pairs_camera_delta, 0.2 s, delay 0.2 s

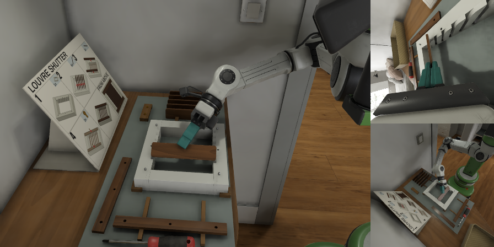R -5 56 873, -56 82 -15, 3 20 98, 5. Base. Camera 617, 2 -83 -56

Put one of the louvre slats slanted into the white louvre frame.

position x=-1 y=+25 z=-5 grip=-5 | base forward=+0 left=+0 turn_left=+0.0
